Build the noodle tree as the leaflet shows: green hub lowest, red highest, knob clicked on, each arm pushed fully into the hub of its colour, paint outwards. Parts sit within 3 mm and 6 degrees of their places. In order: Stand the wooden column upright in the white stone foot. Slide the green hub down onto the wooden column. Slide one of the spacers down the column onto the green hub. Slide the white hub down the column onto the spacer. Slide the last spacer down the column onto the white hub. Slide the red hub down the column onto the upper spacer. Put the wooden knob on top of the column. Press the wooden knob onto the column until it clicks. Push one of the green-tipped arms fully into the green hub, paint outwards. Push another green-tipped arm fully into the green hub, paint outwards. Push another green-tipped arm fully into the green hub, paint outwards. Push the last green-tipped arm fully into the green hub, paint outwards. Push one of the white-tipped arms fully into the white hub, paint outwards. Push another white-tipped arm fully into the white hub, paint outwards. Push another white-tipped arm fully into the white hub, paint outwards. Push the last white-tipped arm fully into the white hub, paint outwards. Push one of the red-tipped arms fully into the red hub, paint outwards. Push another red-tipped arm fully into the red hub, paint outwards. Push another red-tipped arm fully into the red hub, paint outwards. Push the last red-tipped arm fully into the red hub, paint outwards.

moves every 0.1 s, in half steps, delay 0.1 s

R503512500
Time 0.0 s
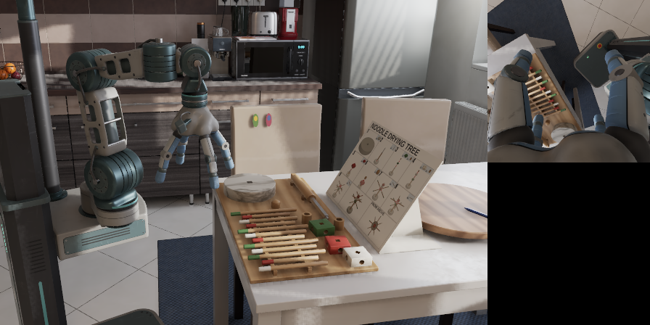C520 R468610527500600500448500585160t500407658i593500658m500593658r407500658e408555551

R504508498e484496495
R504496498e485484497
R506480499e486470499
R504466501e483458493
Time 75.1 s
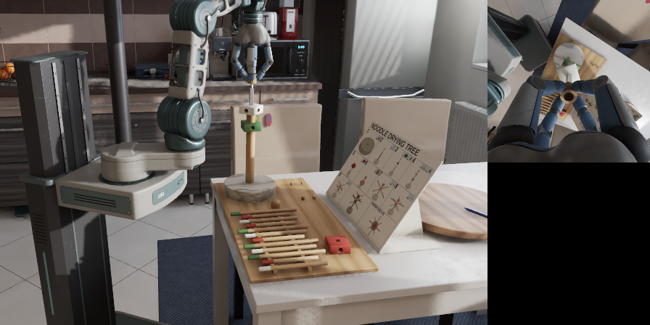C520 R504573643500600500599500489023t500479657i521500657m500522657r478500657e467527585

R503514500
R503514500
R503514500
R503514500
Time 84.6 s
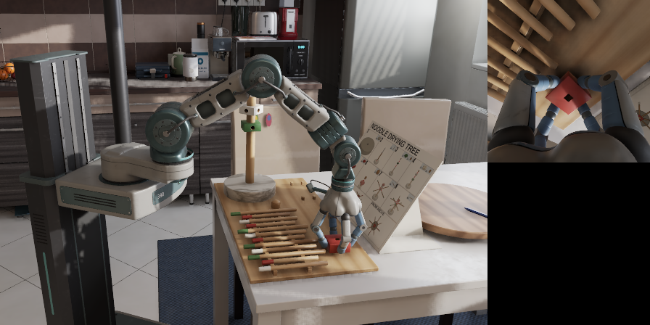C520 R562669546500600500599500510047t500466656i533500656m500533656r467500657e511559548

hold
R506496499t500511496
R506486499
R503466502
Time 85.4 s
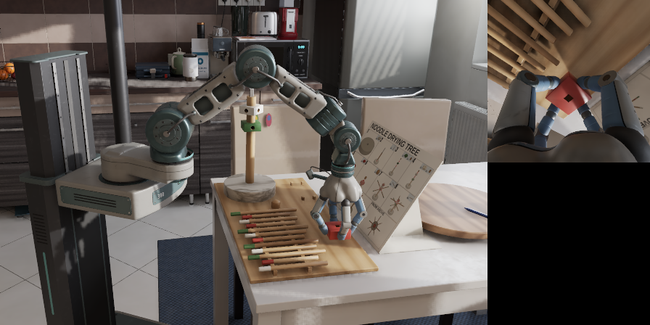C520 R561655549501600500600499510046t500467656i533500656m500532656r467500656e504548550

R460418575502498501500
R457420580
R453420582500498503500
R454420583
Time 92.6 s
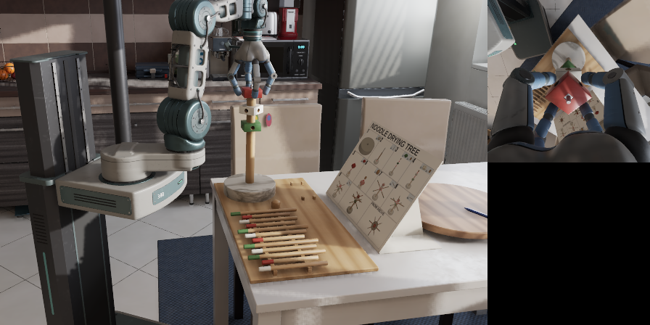C520 R504584643501600499598499519067t500457657i543500657m500543658r456500657e466527582

R503460500
R507450498
R521454488500498503500
R541466478499494502500
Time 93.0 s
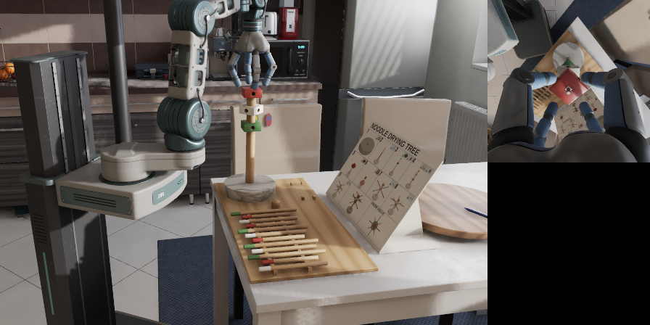C520 R504575643501600500598499519067t500457657i544500658m500543658r456500658e467527585

R564494467500488500500
R581522457500482500500
R586552454500478500500
R583574454500476500500
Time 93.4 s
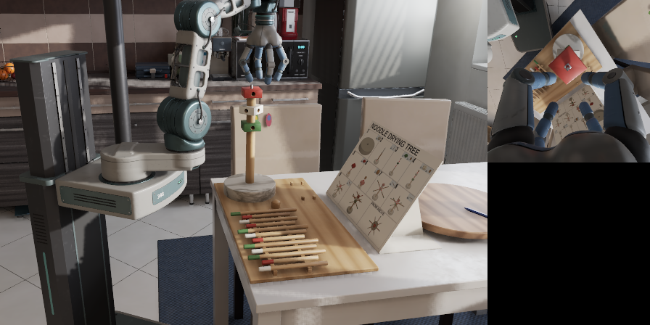C520 R517575635500600500596500529067t500457657i544500658m500543658r456500658e472528584

R565594458500472500500
R551604461502470501500
R540610455502468501500
R528618458501464498500
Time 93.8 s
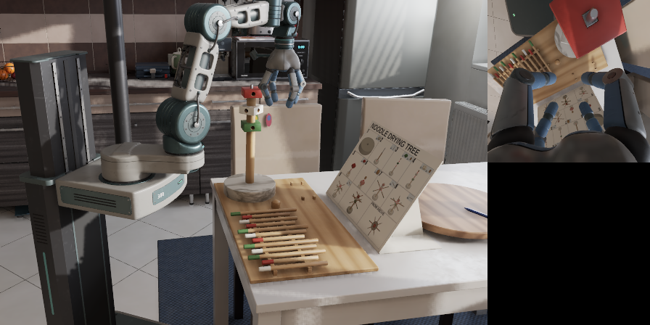C520 R530595626500600500587501549067t500457657i544500658m500543658r456500658e478530579

R514620461501460498500
R503620462501458498500
R489622467500456500500
R480622473500454500500
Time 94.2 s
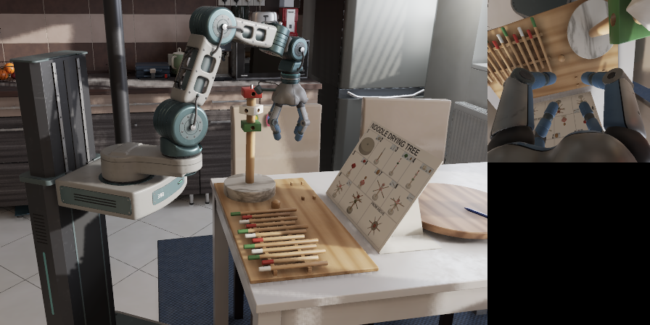C520 R532620618500600500570500572067t500457657i544500658m500543658r456500658e481532577

R474622478501456498500
R473620480501458498500
R477608488500466500500
R485594494500478500500
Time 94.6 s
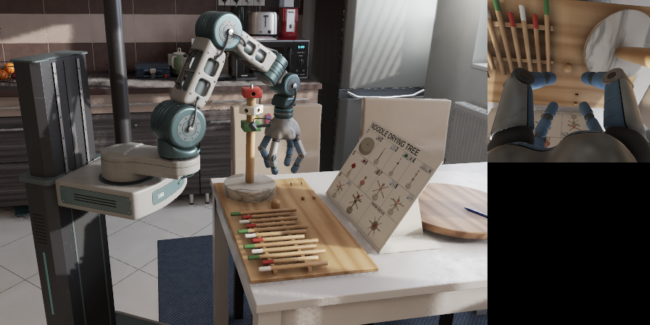C520 R526645613500600500544500590067t500457657i544500658m500543658r456500658e486536579

R491568499500488500500
R497544498
R501522498
hold
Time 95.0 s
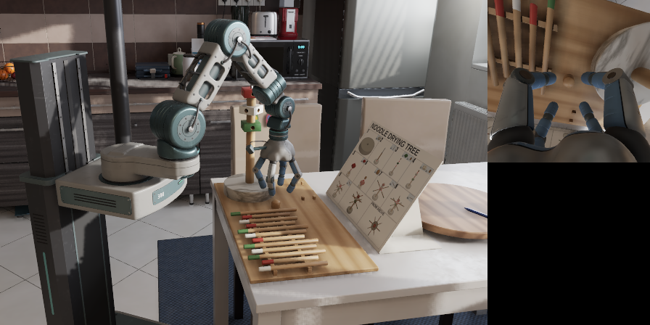C520 R524657613500600499536501593067t500457657i544500658m500543658r456500658e490540582

hold
hold
Rt500511501i488500500m500488500r512500500
hold
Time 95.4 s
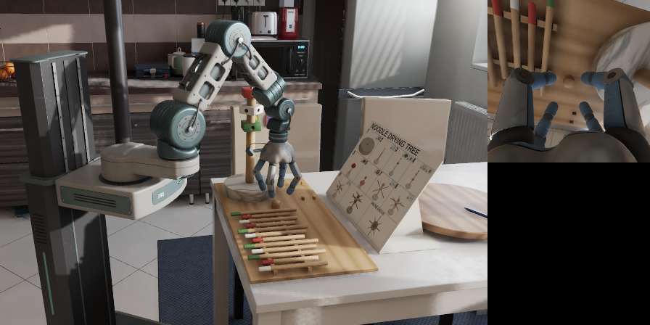C520 R524657613500600500537500593063t500459657i542500658m500541658r458500658e490540582

Rt500508500i492500500m500492500r508500500
Rt500507497i488500496m500488496r512500496
Rt500503500i497500500m500497500r503500500
Rt500507498i490500497m500490497r510500497
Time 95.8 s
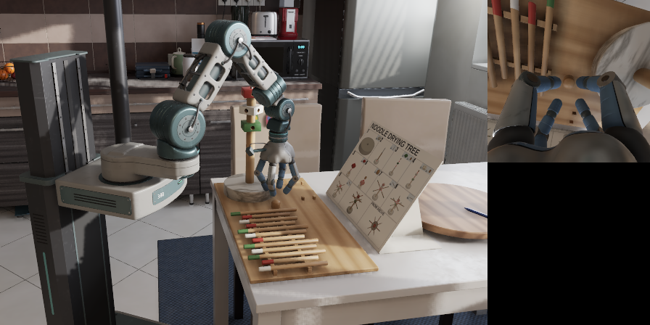C520 R524657613500600500537500593039t500470656i528500656m500528656r471500656e490540582

Rt500512495i484500493m500484493r516500493
Rt500499501i503500501m500503501r498500501
R503508502
R503518502
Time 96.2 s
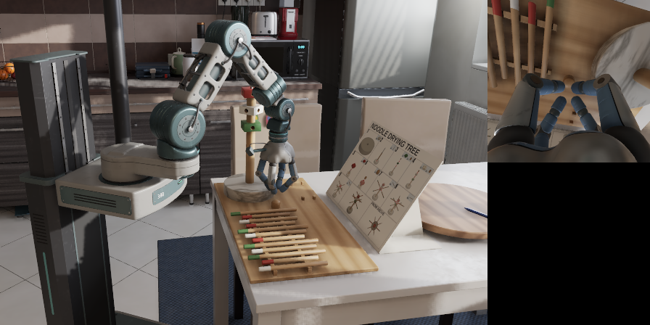C520 R524658613500600500537500593034t500473657i526500656m500525656r475500656e490540582

R502530501t500497501i505500502
R502542501
R502544501
R503538500
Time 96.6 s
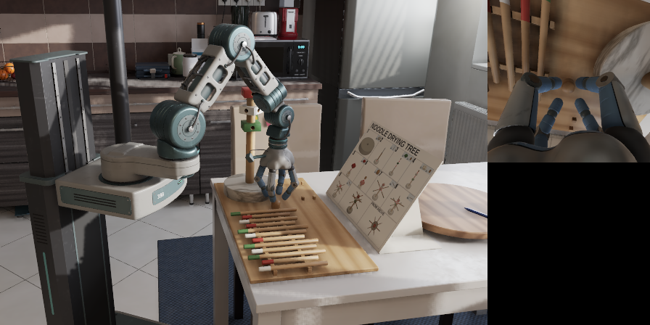C520 R524665613500600500537500593041t500470658i530500657m500530657r470500657e493544585

R503530500r499500500
R503524500
R502518501
hold
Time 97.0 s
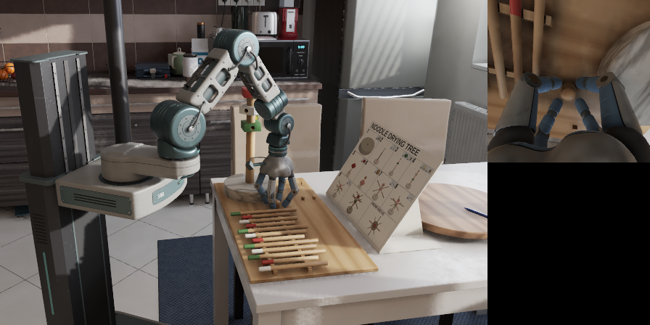C520 R524670613500600500537500593042t500470658i530500657m500530657r470500657e495547587

hold
hold
Rt500506500i495500500m500495500r504500500
hold
Rt500506500i495500500r504500500
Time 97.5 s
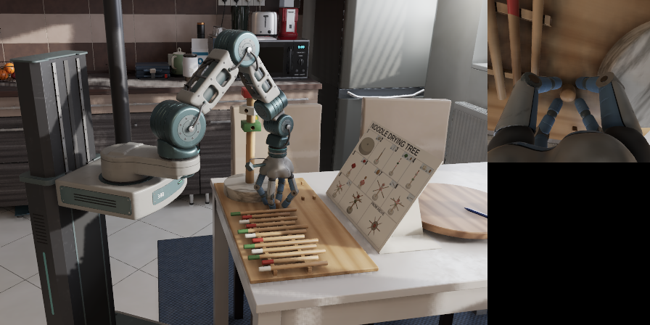C520 R524670613500600500537500593037t500472658i529500658m500528657r471500657e495547587

Rt500506500i495500500m500495500r504500500
Rt500506500i495500500m500495500r504500500
Rt500506500i495500500m500495500r504500500
Rt500500499i495500500m500501500r502500500
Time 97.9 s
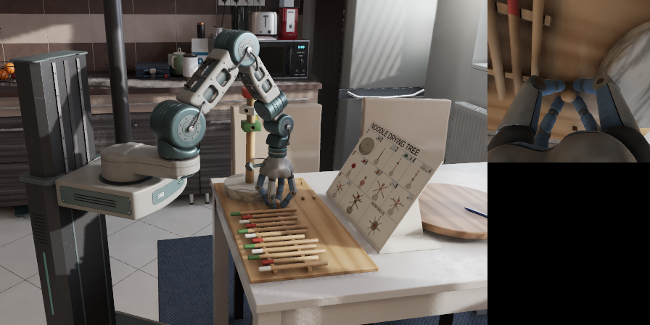C520 R524670613500600500537500593027t500478658i523500658m500524658r475500657e495547587

Rt500503498i498500499m500497499
Rt500512494i486500493m500483492r515500493
Rt500521490i474500485m500471484r527500485
Rt500519490
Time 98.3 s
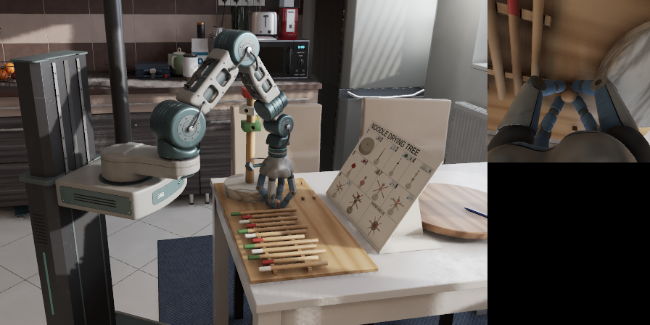C520 R524670613500600500537500593024t500480657i520500657m500523658r477500657e495547587

Rt500518491
hold
hold
R503498500m500472484
R503486500
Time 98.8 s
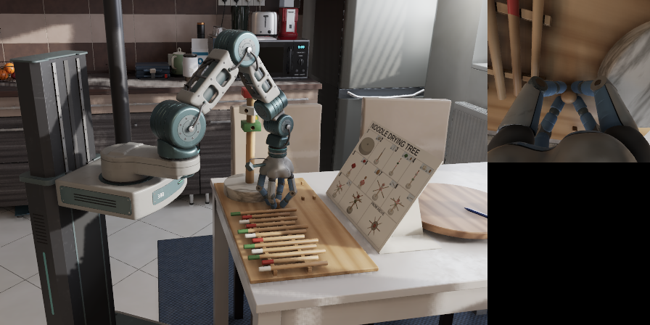C520 R524670613500600500537500593023t500481657i519500657m500523658r477500657e495546587

R503464500
R502438501
R500414503t500518491i475501485m500470483r527501485
R496394505500498500500t500520489i472501482m499467480r530501482
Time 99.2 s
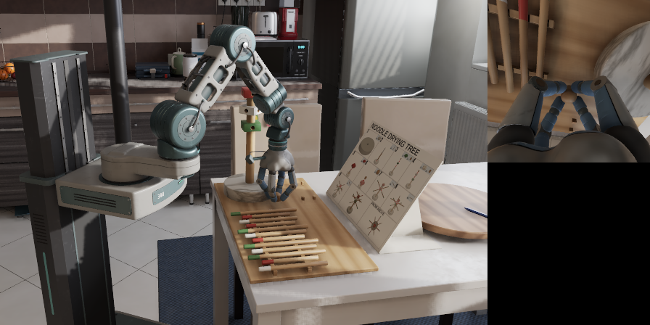C520 R524659613500600500537500593023t500481657i519500657m500523658r477500657e489539582

R494382508t500522487i469501479m499464477r534501479
R493378510500498503500t500523486i468501478m499462475r535501477
R492378511500498503500t500523487i468501479m499462475r535501477
R493378510499498502500i469501479m499462475r535501477
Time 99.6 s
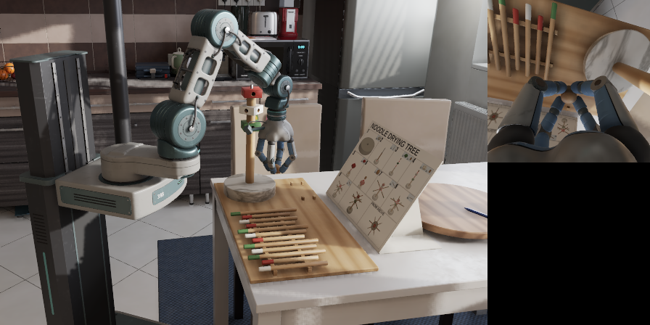C520 R522634615501600501535499594022t500482656i519500656m500523658r477500657e477531574

R492378511499498502500
R492378514i469501479m499463475r535501477
R493378517
R490380520t500522488i469501479m499463475r535501477
